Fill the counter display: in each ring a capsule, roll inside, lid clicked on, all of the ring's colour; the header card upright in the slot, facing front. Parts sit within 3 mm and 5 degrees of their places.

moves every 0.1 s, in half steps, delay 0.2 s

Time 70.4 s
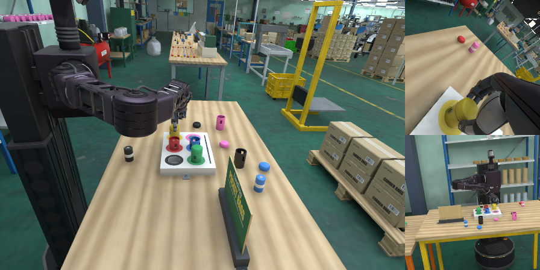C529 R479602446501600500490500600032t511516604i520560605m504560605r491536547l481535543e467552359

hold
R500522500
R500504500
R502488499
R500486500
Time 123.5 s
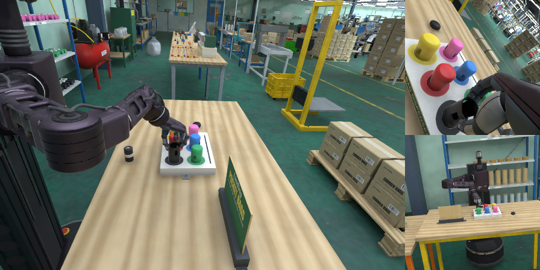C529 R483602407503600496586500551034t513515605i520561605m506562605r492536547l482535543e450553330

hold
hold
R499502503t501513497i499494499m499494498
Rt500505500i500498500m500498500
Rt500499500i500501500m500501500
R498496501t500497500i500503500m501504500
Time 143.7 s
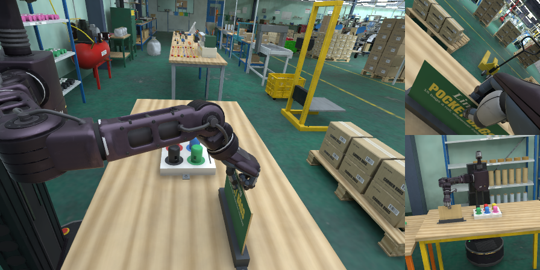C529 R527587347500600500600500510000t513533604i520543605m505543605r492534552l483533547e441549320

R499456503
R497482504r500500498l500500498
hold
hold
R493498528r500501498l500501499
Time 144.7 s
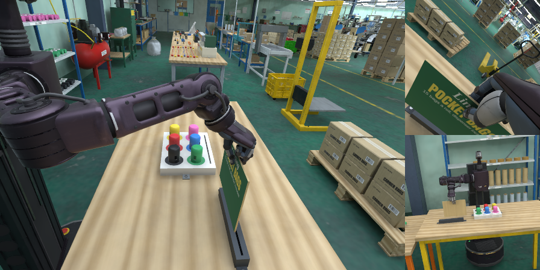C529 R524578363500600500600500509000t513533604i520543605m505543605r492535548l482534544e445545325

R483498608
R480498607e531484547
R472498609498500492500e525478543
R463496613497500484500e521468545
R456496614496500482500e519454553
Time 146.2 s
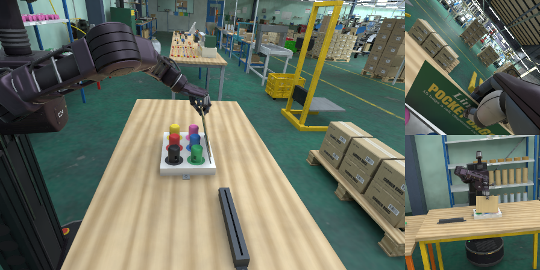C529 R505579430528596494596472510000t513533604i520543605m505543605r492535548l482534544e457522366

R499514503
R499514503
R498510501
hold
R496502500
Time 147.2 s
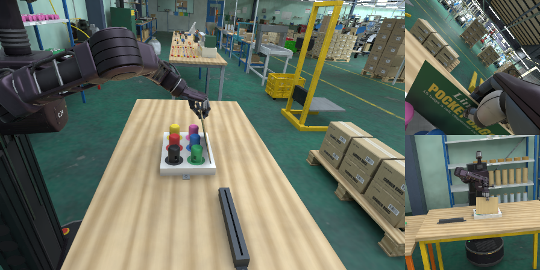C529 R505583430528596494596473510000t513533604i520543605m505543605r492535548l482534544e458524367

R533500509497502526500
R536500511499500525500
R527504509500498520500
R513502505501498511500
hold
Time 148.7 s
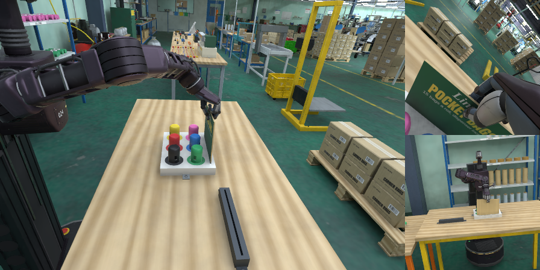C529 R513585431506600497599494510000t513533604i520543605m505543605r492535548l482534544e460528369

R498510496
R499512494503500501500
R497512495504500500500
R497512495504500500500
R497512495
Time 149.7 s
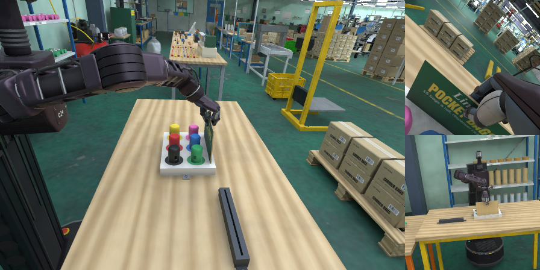C529 R512589429506600501599494509000t513533604i520543605m505543605r492535548l482534544e460530365

Rt503522490i497489495m499489494
Rt501500500i500499500m500499500
Rt500498500i500502500m500502500
Rt500496500i500504500m501504500
R498500501t500491499i501513500m500512499r500500502l500500501
Rt500477499i501525499m500523499r500499503l500500503
Rt500482500i500521500m500520500l500499502
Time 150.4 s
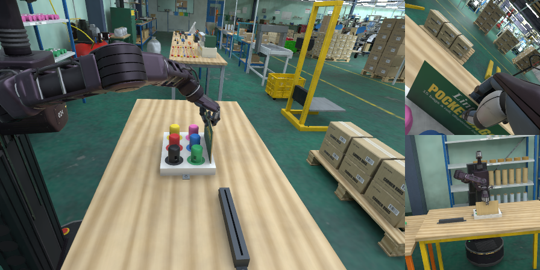C529 R512589429506600501599494509005t512529604i520546605m505546605r492535548l482534544e460530365

Rt500489500i499512499r500499505l500499505
Ri499503500
hold
Rr500500502
hold
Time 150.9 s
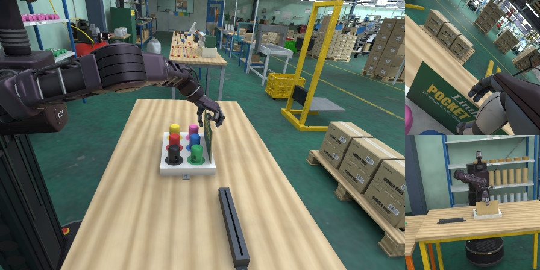C529 R512589429506600501599494509045t512511604i520568605m505568605r492534554l482533549e460530365

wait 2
R498484501
R498458501
R489434501
R479424501e480458492
R457428498e476454487
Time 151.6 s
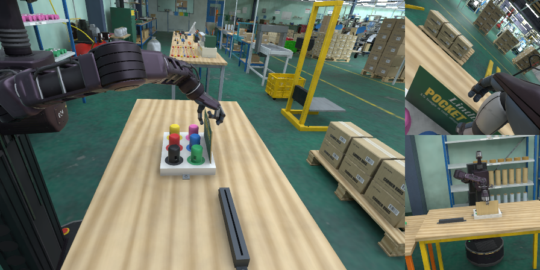C529 R513584429506600501599494509045t512511604i520568605m505568605r492533555l482533550e459527364

R431440495e474456477
R435462493
R463482497
R489496501
hold
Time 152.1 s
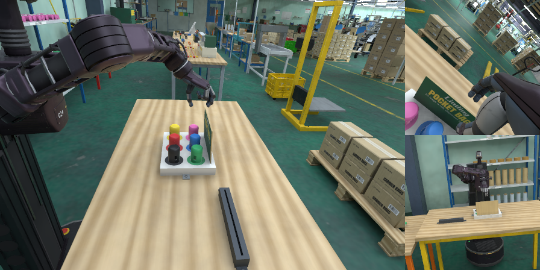C529 R500569428506600501599494509045t512511604i520568605m505568605r492533555l482533550e454518360

hold
hold
hold
R497500504
hold
hold
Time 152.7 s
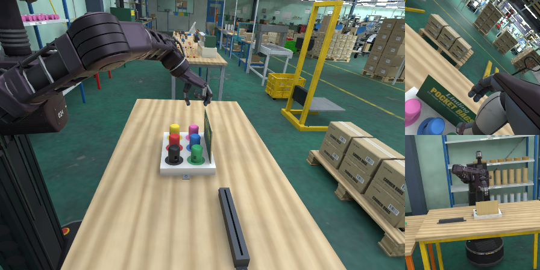C529 R500569428506600501599494509045t512511604i520568605m505568605r492533555l482533550e454518360

R496498502
hold
hold
hold
hold
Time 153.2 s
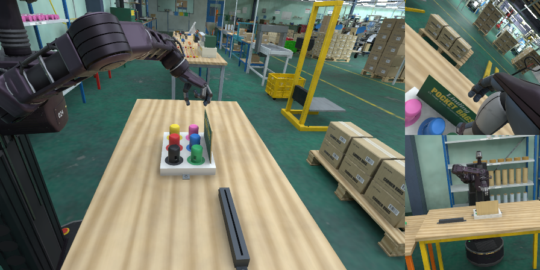C529 R500569428506600501599494509045t512511604i520568605m505568605r492533555l482533550e454518360

hold
hold
hold
hold
hold
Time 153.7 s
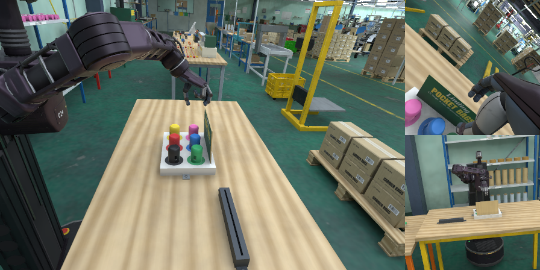C529 R500569428506600501599494509045t512511604i520568605m505568605r492533555l482533550e454518360

done
